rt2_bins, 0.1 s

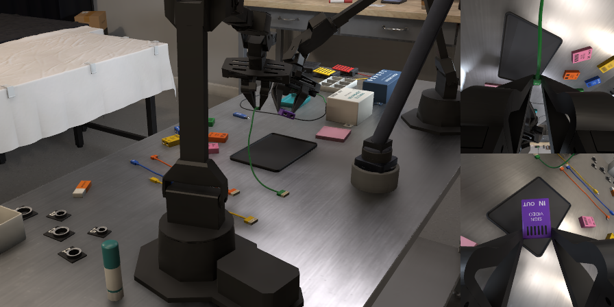R 313 -79 78, -29 68 -68, 65 66 38, 34. L 266 83 146, 22 -29 -93, 88 48 5, 10. Camera -524 988 535, 64 -66 -39, -72 -69 -1

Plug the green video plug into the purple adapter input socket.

0 126 127 128 127 138 116 162 127 124 127 128 130 123 255
